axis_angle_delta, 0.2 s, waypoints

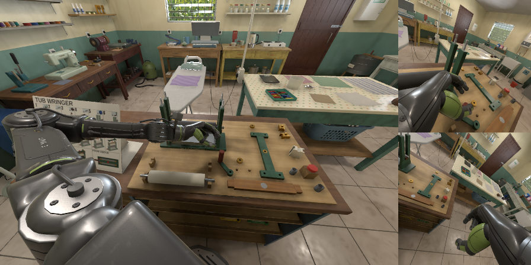R 350 -326 351, 0 0 -100, 97 25 0, 25, tips 15 19 124, 15 75 125, 6 43 74, -10 40 66, -21 39 60. L 426 213 155, 25 -82 -52, -96 -26 -6, 33, tips 16 -24 124, 23 -72 125, 6 -72 125, -10 -40 65, -21 -39 59. Base. Head 36 42. Camera 89 49 532, 60 43 -67, 58 -81 0

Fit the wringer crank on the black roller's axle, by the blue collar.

right rotation: 0.85 0.53 0.01 0.1; gripper: 2.6; thumb: 0.0 0.0 0.0; index: -0.1 0.0 0.0; middle: 0.0 0.0 0.0; ring: 0.0 0.0 0.0; little: 0.1 0.0 -0.1
left position: 0.5 -0.8 -1.4; rotation: -0.89 -0.08 0.44 4.5; gripper: 4.0; thumb: 0.0 0.4 0.1; index: 0.0 -0.3 0.0; middle: 0.0 -0.3 0.0; ring: 0.0 0.0 0.1; little: 0.1 0.0 0.1
base: 0.0 0.0 0.0
